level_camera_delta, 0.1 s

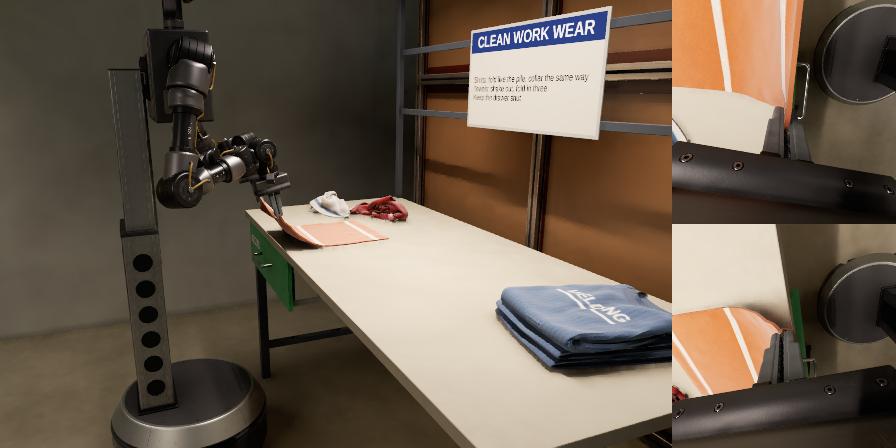R -192 387 1697, 19 98 8, -90 21 -39, 3. L -286 388 1943, 20 98 3, -97 21 -16, 3. Base. Camera 1340, 0 24 97, 100 1 0

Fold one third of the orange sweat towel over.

R515499506499501501497 L517497504500497501497 B500500500
